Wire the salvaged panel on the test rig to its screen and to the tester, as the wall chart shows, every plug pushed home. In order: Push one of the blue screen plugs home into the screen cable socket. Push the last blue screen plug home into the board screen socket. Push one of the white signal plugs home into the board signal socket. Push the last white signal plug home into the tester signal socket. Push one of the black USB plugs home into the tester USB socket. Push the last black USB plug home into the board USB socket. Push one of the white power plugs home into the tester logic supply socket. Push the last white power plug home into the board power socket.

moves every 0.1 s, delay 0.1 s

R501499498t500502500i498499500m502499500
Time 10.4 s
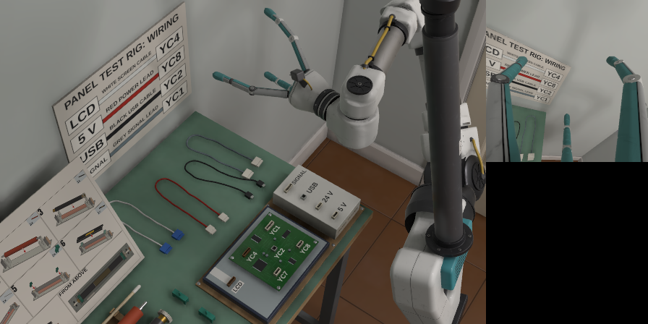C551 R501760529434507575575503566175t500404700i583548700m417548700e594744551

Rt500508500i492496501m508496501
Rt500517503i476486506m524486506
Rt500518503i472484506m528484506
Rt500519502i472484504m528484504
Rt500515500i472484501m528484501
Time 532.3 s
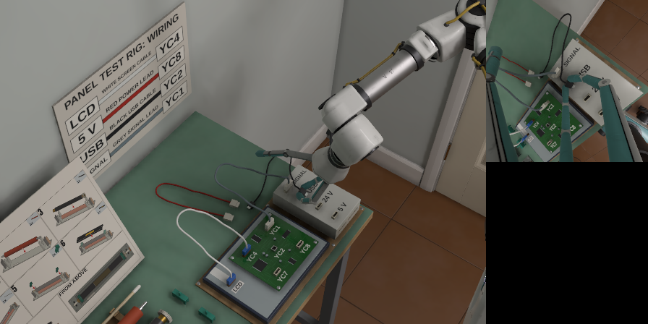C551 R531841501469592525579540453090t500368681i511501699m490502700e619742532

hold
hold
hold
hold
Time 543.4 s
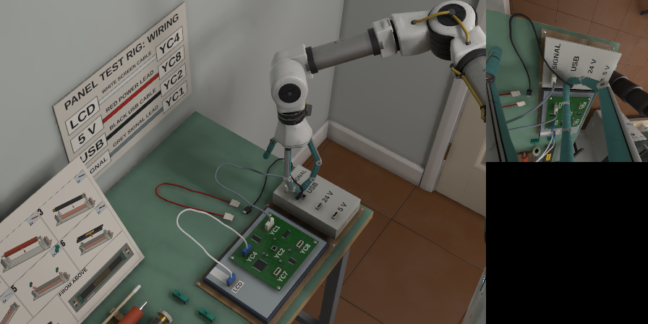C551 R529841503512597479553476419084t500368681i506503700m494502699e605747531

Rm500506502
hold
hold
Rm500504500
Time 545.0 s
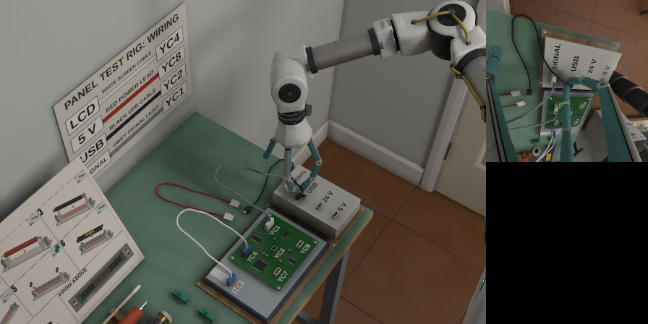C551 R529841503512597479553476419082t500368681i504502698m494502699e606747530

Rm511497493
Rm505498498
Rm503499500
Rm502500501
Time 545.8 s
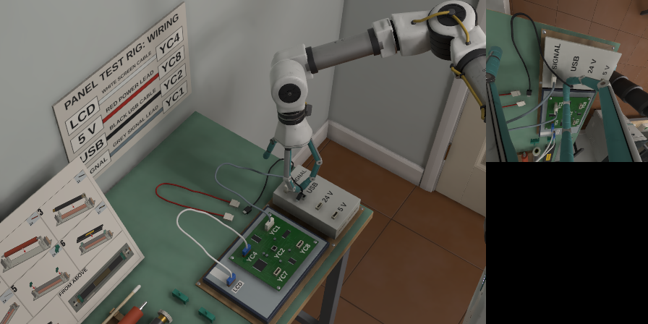C551 R529841503512597479553476419082t500368681i506501698m496501697e605747531

R501492495506501503500
R501487494510501506500
R503483494513502508500
R504481497514501509500
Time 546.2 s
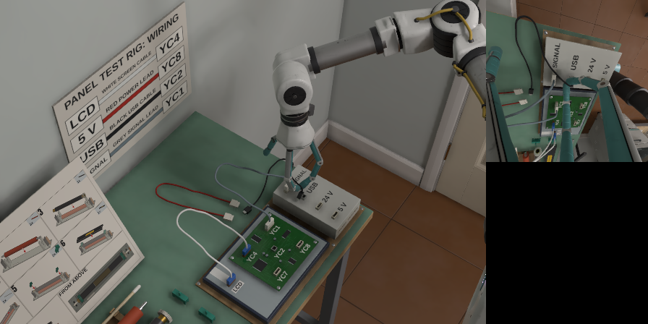C551 R529838502507599487553485416081t500368681i505501697m497500697e608744531

R506480501514501509500
R506482504513500508500
R505486504510500506500
R504490503
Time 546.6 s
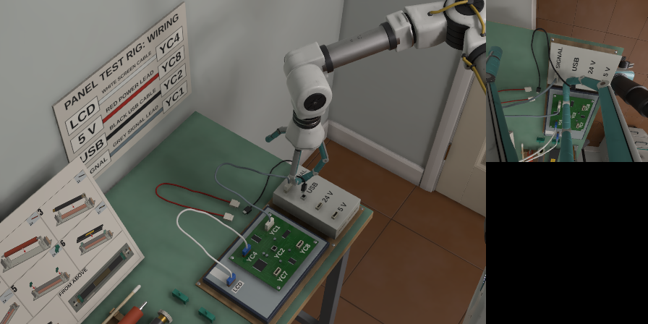C551 R530833504498600502553502415081t500368681i505501697m496500697e613740531

hold
R501497500
R500498499501500500500
R500499498
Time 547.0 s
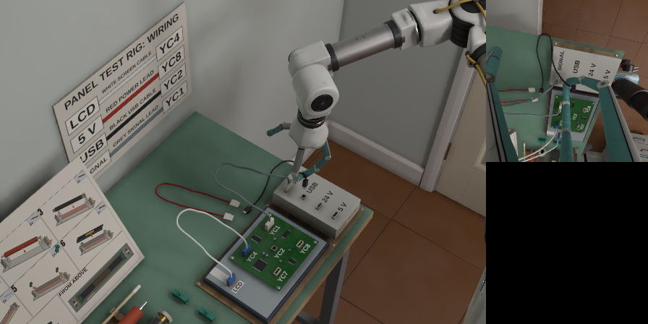C551 R530832505497600504553505415081t500368681i505501697m496500697e614739531

hold
hold
hold
hold
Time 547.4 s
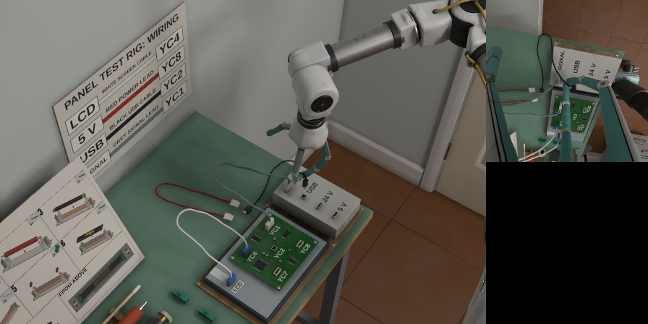C551 R530832505497600505553506415081t500368681i505501697m496500697e614739531

hold
hold
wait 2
R500504499
R500510500
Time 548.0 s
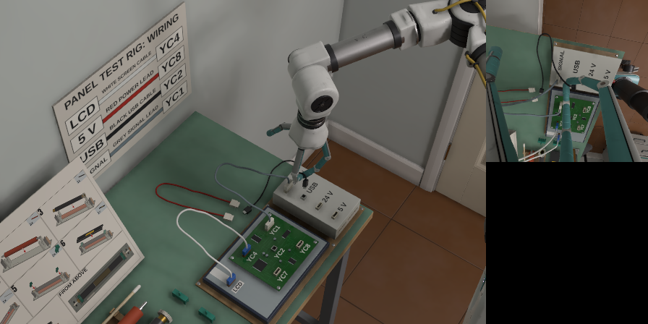C551 R530832505497600505553505415081t500368681i505501697m496500697e613739531

R500515500
R500515501
R500512500
R501508499
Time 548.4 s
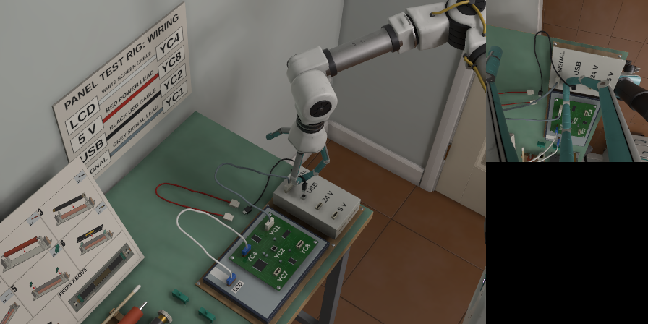C551 R530837505497600505553505415082t500368681i505501697m496500697e613741531

hold
hold
hold
hold
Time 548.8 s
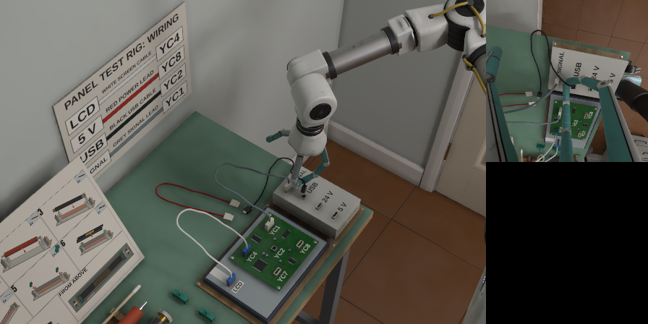C551 R530838505497600505553505415082t500368681i505501697m496500697e613742531

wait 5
R501500498
R501501498
R502503497e501498500
R501503498e500500500
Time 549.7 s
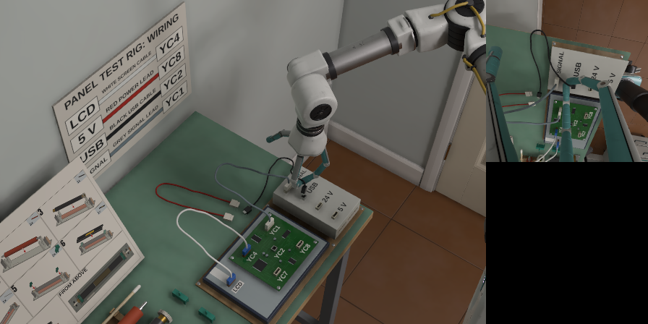C551 R530839505497600505553505415082t500368681i505501697m496500697e613742531

R501503498e500501500
R500503499e500502500
R500504499
R500504499
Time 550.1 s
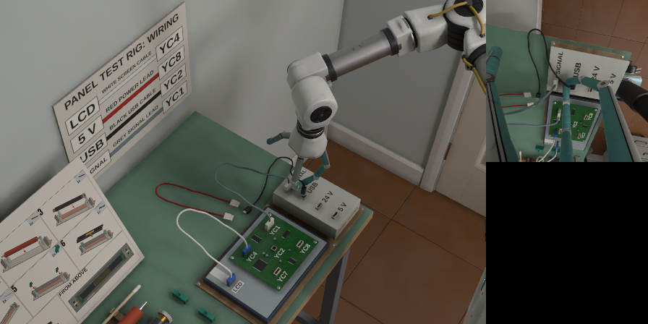C551 R531840505497600505553505415082t500368681i505501697m496500697e612742531

hold
hold
hold
R500499499
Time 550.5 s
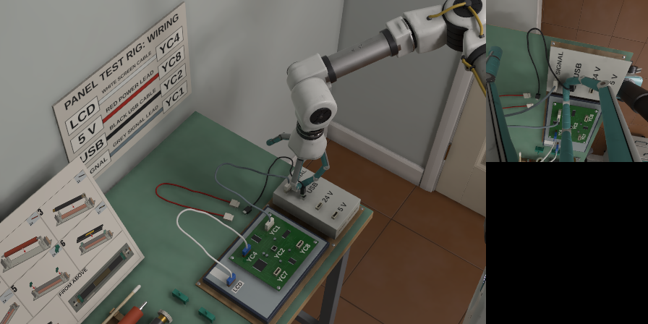C551 R530841505497600505553505415082t500368681i505501697m496500697e612742531

hold
hold
hold
hold
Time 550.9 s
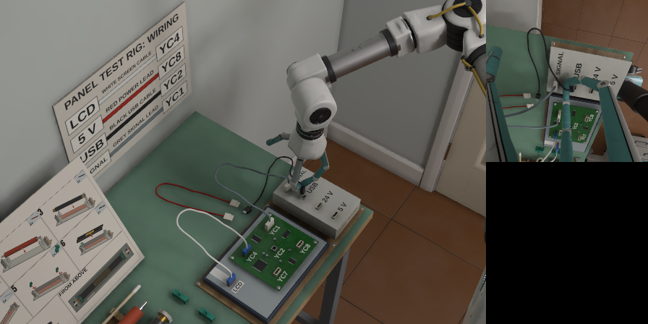C551 R530841505497600505553505415082t500368681i505501697m496500697e612742531

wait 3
R499500499
R498501499
R498503499
R497504499
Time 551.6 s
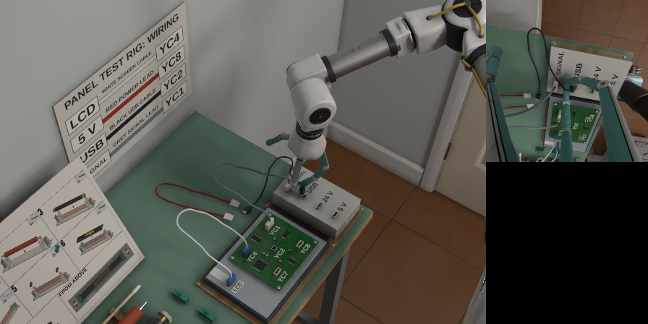C551 R530842505497600505553505415082t500368681i505501697m496500697e611742531

R498504499
R498504500
R499503500
hold
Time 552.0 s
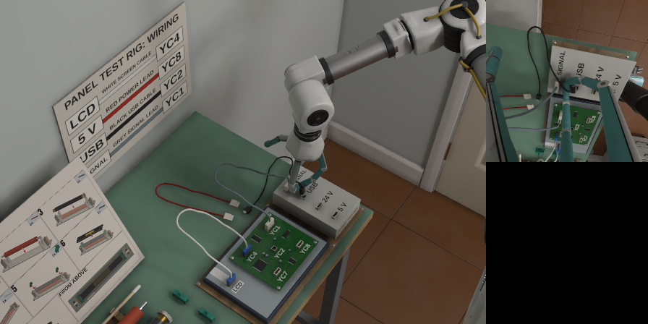C551 R529843506497600505553505415082t500368681i505501697m496500697e610743531

R500500499
hold
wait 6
Ri514510502m485511502
hold
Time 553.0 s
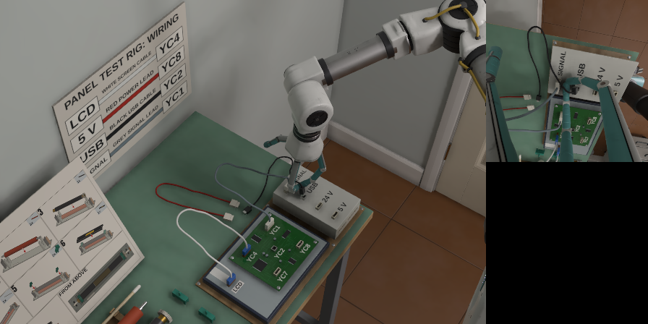C551 R529844506497600505553505415082t500368681i505501698m496501697e610743531

hold
hold
hold
hold
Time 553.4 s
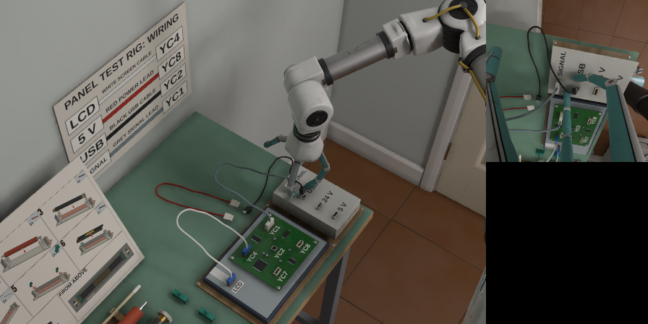C551 R529844506497600505553505415105t500368681i519511699m481511699e610743531

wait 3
R500498498498498500500
R500497498496494500500
R500497497493490499500
R500496496490486499500
R499496496489483498500
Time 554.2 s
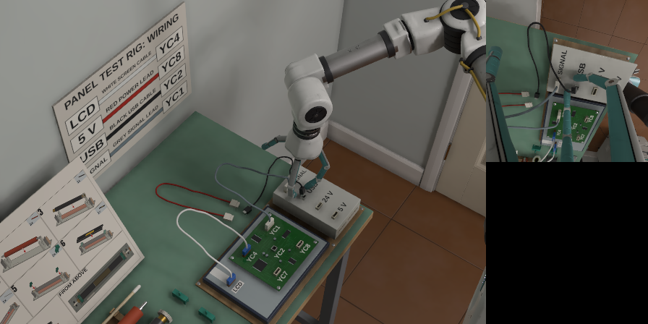C551 R529843505498600498560500420105t500368681i519511699m481511699e611744531

R499496496488482499500
R500496497488482499500
R501496497488482499500
R501496498488482498500
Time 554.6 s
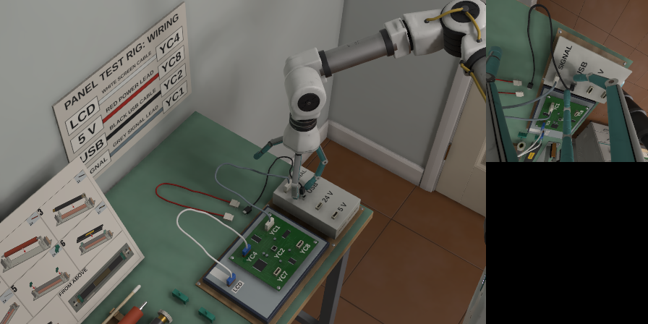C551 R529842503501599485574490434105t500368681i519511699m481511699e612747532

R501496498488482498500
R501496498489485498500
R501497498491488499500
R501497498495492500500
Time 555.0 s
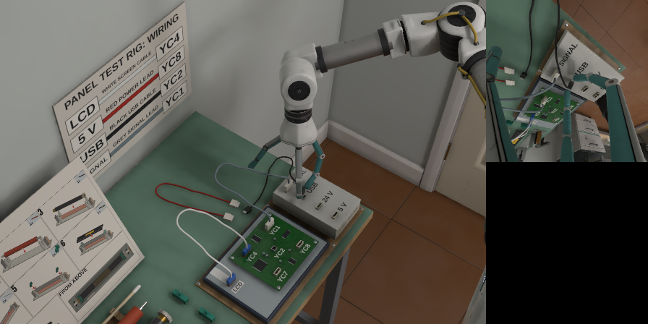C551 R529841502506596474584481450105t500368681i519511699m481511699e611749532

hold
hold
hold
R501499498500500500500
hold
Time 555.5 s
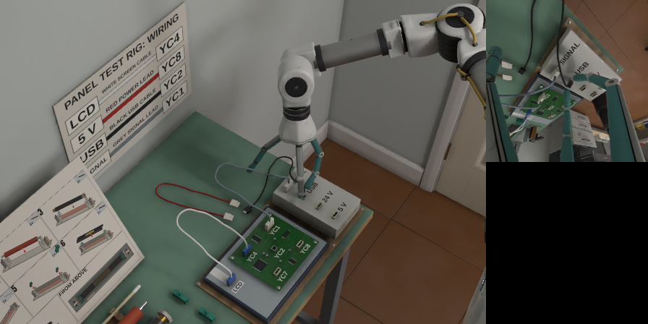C551 R530841502507596472586480453105t500368681i519511699m481511699e611750532

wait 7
R500499499500497500500
R501499500499495500500
R501499500499495501500
hold
hold
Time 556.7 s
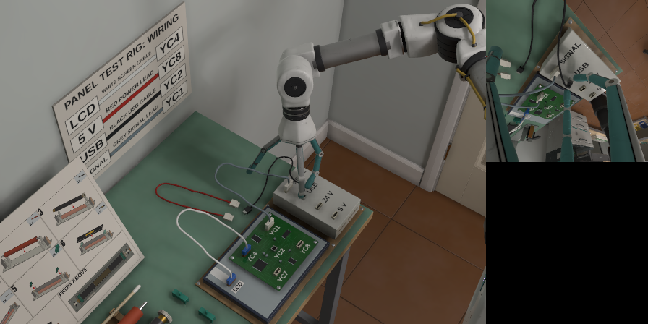C551 R530841502508595471588480457105t500368681i519511699m481511699e611750532

hold
hold
Ri496497501m504498501
hold
Ri495497501m504497501
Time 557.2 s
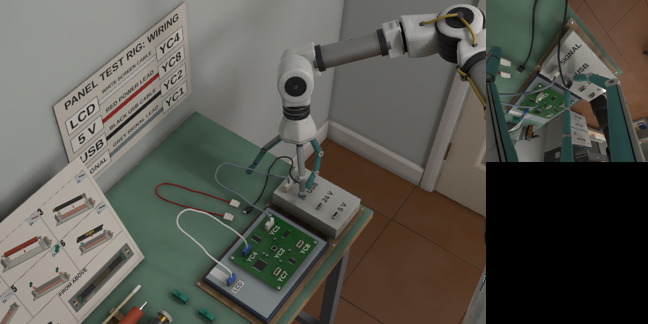C551 R530841502507596471588480458102t500368681i517510700m482510700e611750532

Ri494497500m506496500
Ri493496499m506496499
Ri494497499m507496499
Ri493497498m508497498
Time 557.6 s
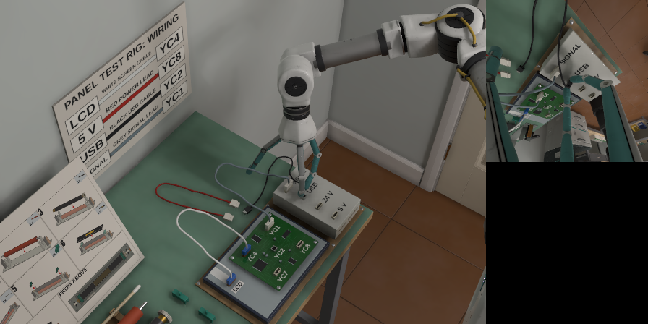C551 R530841502507596471588480458093t500368681i512506700m487506700e611750532

Ri491497498
Ri490498497m510498498
Ri488499496m511499497
Ri487500496m512500497
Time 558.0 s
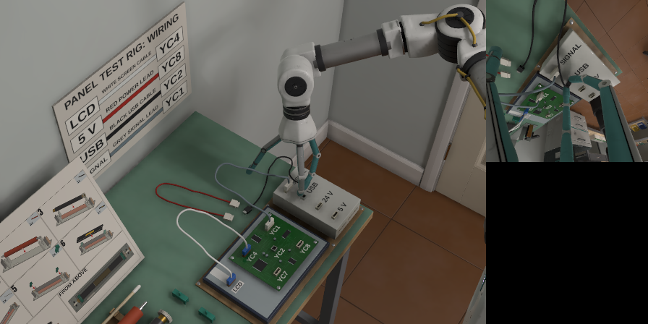C551 R530841502507596471588480458092t500368681i511504700m488505701e611750532

Ri486501496m514501496
hold
hold
R500498498
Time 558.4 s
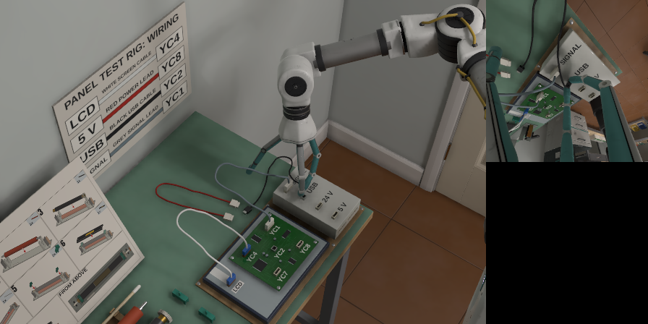C551 R530841502507596471588480458092t500368681i510506700m488507701e611750532

R500497498
R501495498502501501500
R502494497504502502500
R503495496508505504500
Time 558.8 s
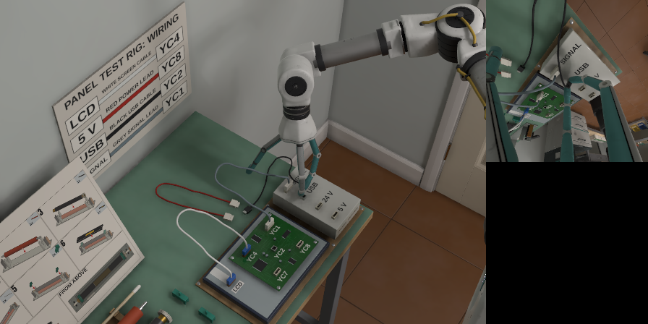C551 R530840502506596473588482457092t500368681i510506700m488507701e611750532

R505496493512508506500e516488502
R506496493515510508500
R506496492517511509500
R506496491517511509500
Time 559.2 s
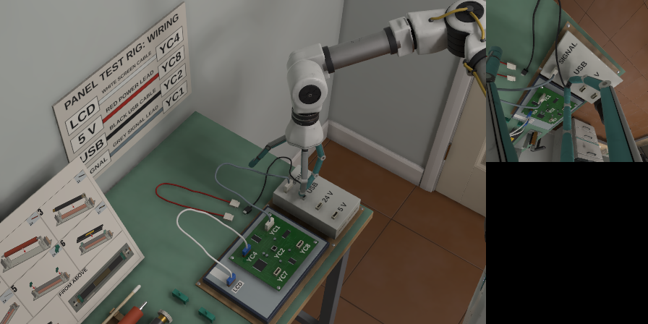C551 R531840502498599487585495447092t500368681i510506700m488507701e616746532

R505497491516511509500
R504497492514510508500
R503497494511508507500
R502497496
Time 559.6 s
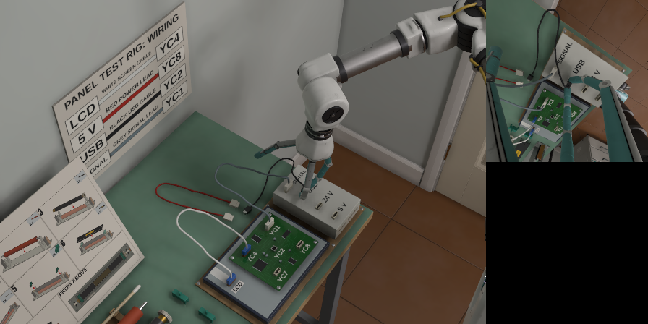C551 R531839501488599503578511438092t500368681i510506700m488507701e618743532

R501498497504502502500
hold
hold
hold
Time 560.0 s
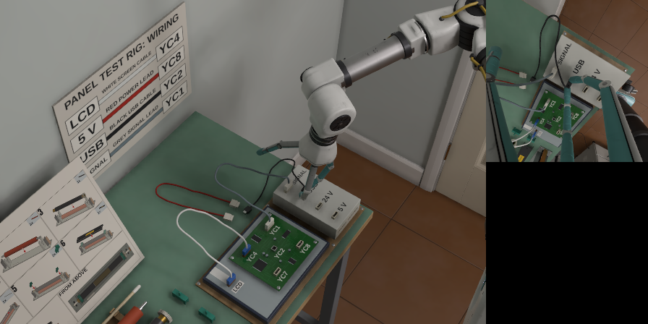C551 R531839501487599507576515437092t500368681i510506700m488507701e618743532

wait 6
R501499499499502502500
R502500499498503504500
R502501500498503504500
R502501499
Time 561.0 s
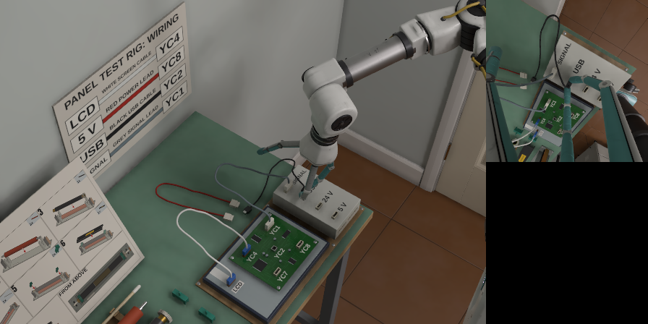C551 R532839501484599506575516435092t500368681i510506700m488507701e620743532

R500502499
R500502498
hold
hold
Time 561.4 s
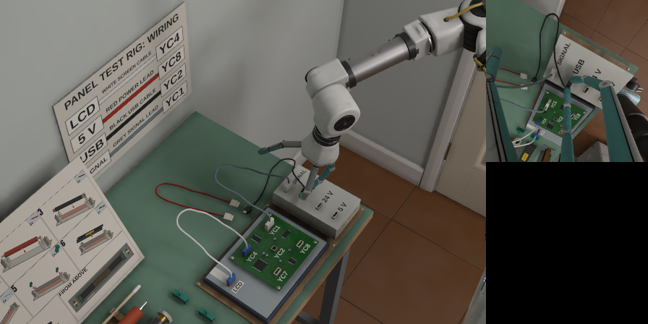C551 R531840501483598505574516435092t500368681i510506700m488507701e621744532

R500500499
R500500499
hold
hold
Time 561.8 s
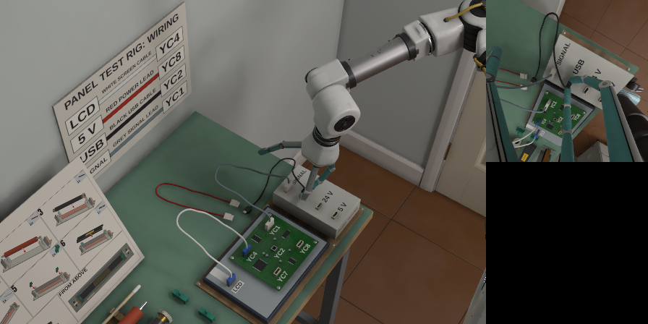C551 R532841501483598505574516435093t500368681i510506700m488508701e621744532

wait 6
R500500499
R500501499
hold
R500501498
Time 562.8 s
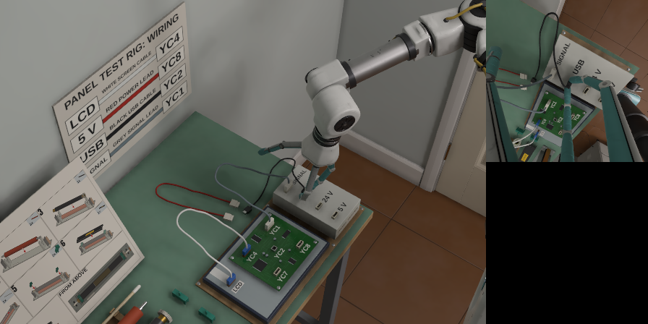C551 R531841501483598505574516435093t500368681i510506700m488508701e621744532

hold
hold
Ri494496499m507494498
Ri490494498m510492497
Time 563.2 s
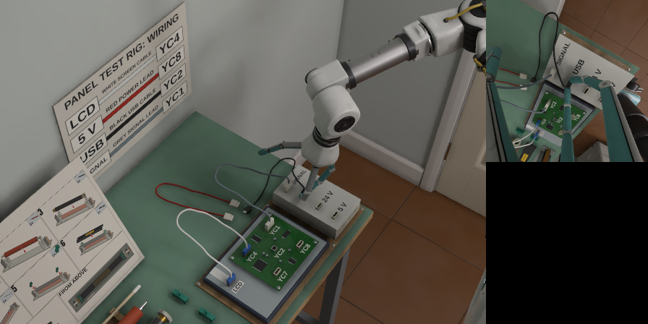C551 R531841501483598506574516435092t500368681i510506700m488508701e621744532

Ri485492496
R500500499i480493494
Ri477495492m510495497
Ri476499491m511495497
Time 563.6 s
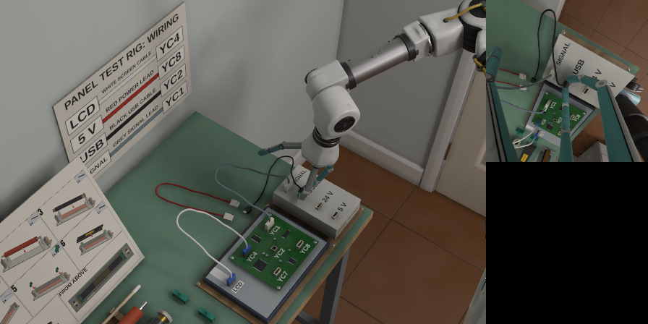C551 R532841501483598506574516435090t500368681i507499700m486503702e621744533

hold
hold
hold
R500499498500500501500
